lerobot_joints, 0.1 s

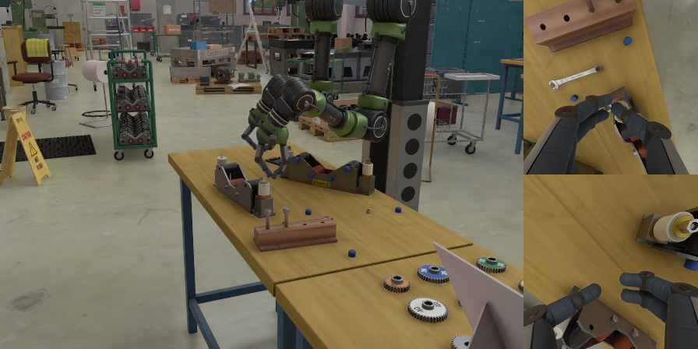R joints -39 -1 115 -40 -99 -115, 417 -37 114, 1 0 -100, -80 60 -1, 23, tips 0 -20 129, 12 19 131, -12 19 131. L joints 20 7 111 29 -89 139, 524 329 149, 0 -1 -100, 89 -46 0, 0, tips 0 9 146, 12 -7 147, -12 -9 146. Torso joints 749. Base. Camera 1073 1641 595, -35 -89 -30, -93 37 0
{"right_j1.pos": -39.3, "right_j2.pos": -1.5, "right_j3.pos": 114.9, "right_j4.pos": -39.6, "right_j5.pos": -99.1, "right_j6.pos": -115.3, "right_grip.pos": 18, "right_thumb_x.pos": 0.0, "right_thumb_y.pos": -20.4, "right_thumb_z.pos": 129.4, "right_index_x.pos": 11.5, "right_index_y.pos": 19.2, "right_index_z.pos": 130.7, "right_middle_x.pos": -11.5, "right_middle_y.pos": 19.4, "right_middle_z.pos": 130.9, "left_j1.pos": 20.5, "left_j2.pos": 7.4, "left_j3.pos": 110.9, "left_j4.pos": 28.9, "left_j5.pos": -89.2, "left_j6.pos": 139.5, "left_grip.pos": 0, "left_thumb_x.pos": 0.0, "left_thumb_y.pos": 8.9, "left_thumb_z.pos": 145.5, "left_index_x.pos": 11.5, "left_index_y.pos": -6.6, "left_index_z.pos": 146.5, "left_middle_x.pos": -11.5, "left_middle_y.pos": -9.2, "left_middle_z.pos": 146.4, "t1.pos": 749.4, "forward.pos": 0.0, "left.pos": 0.0, "turn_left.pos": 0.0}

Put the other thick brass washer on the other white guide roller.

{"right_j1.pos": -34.1, "right_j2.pos": -10.4, "right_j3.pos": 121.9, "right_j4.pos": -40.0, "right_j5.pos": -99.2, "right_j6.pos": -112.5, "right_grip.pos": 18, "right_thumb_x.pos": 0.0, "right_thumb_y.pos": -20.5, "right_thumb_z.pos": 129.4, "right_index_x.pos": 11.5, "right_index_y.pos": 18.8, "right_index_z.pos": 130.6, "right_middle_x.pos": -11.5, "right_middle_y.pos": 19.5, "right_middle_z.pos": 130.8, "left_j1.pos": 14.0, "left_j2.pos": 7.1, "left_j3.pos": 110.8, "left_j4.pos": 28.3, "left_j5.pos": -88.5, "left_j6.pos": 140.2, "left_grip.pos": 0, "left_thumb_x.pos": 0.0, "left_thumb_y.pos": 1.1, "left_thumb_z.pos": 142.1, "left_index_x.pos": 11.5, "left_index_y.pos": 0.0, "left_index_z.pos": 143.7, "left_middle_x.pos": -11.5, "left_middle_y.pos": -2.4, "left_middle_z.pos": 143.6, "t1.pos": 749.4, "forward.pos": 0.1, "left.pos": 0.1, "turn_left.pos": 0.0}
